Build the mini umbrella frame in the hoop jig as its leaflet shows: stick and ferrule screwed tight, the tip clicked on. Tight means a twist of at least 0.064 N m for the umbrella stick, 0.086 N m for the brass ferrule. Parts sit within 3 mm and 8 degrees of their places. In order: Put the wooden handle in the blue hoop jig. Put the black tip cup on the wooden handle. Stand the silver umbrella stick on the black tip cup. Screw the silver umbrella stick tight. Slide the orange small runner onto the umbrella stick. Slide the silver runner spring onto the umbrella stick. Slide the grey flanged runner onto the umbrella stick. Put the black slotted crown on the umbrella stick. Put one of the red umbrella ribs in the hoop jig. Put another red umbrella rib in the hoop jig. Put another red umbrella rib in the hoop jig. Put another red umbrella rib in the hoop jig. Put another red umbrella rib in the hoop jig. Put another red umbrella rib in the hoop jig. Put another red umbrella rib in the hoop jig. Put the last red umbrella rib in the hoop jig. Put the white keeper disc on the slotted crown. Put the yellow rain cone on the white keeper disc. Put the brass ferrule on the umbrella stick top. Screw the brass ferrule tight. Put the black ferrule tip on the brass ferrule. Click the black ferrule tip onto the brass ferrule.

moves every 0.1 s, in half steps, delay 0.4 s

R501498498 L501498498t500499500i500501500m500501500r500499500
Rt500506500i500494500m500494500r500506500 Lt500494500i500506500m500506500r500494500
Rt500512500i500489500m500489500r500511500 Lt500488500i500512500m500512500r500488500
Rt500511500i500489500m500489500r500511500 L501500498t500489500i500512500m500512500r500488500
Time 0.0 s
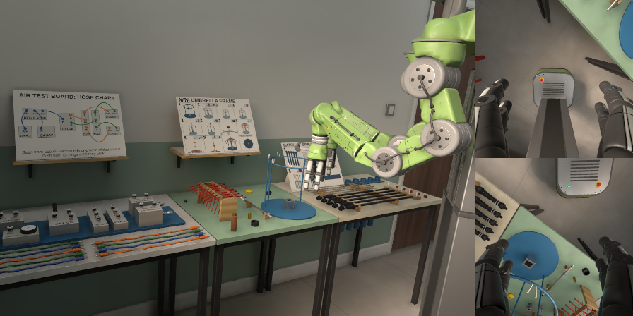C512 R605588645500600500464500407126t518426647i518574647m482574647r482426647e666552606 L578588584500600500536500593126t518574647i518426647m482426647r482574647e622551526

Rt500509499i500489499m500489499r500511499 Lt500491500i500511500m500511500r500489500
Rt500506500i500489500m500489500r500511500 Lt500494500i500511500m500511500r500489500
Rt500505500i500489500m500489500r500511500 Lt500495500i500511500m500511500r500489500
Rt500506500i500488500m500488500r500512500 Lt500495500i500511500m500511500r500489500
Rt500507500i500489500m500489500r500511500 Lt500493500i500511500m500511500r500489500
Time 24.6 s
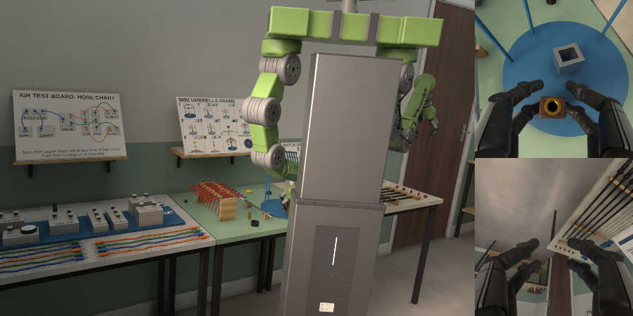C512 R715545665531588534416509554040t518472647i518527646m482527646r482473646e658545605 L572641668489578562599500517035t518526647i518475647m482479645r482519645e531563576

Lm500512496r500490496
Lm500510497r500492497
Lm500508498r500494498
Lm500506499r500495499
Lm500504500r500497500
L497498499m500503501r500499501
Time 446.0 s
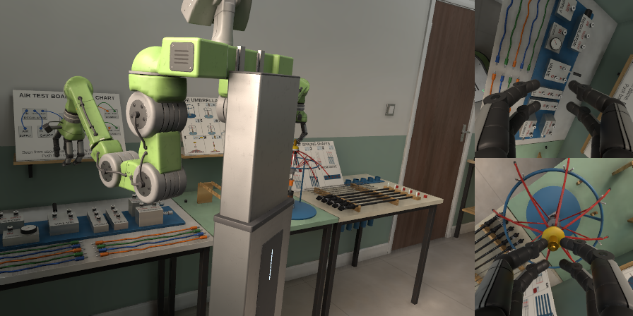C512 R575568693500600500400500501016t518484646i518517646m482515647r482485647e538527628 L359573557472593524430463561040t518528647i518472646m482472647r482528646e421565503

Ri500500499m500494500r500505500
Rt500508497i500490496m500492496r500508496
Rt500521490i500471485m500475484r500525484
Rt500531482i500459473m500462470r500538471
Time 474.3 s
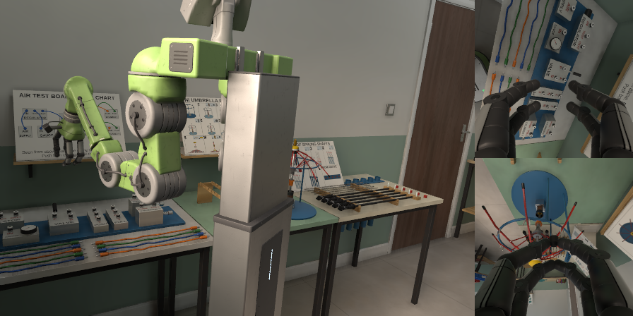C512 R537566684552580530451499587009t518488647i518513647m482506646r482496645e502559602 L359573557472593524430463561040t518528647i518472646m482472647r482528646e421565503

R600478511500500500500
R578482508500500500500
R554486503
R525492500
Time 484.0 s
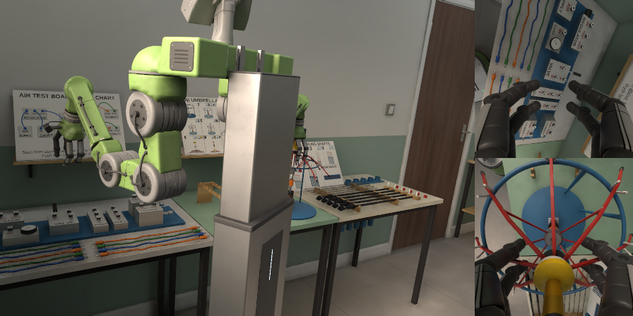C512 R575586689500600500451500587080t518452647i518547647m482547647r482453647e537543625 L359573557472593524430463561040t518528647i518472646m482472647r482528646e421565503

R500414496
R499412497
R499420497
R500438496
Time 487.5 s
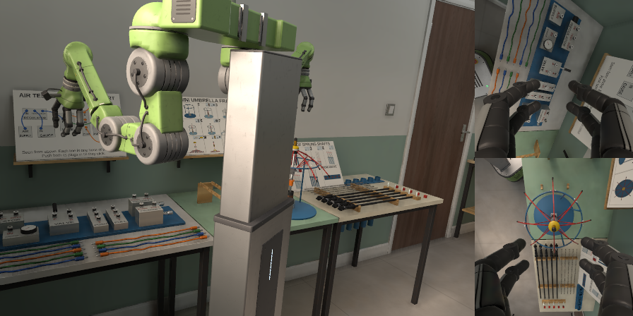C512 R575527689500600500451500587080t518452647i518547647m482547647r482453647e538491626 L359548557472593524430463561040t518528647i518472646m482472647r482528646e421540503

done
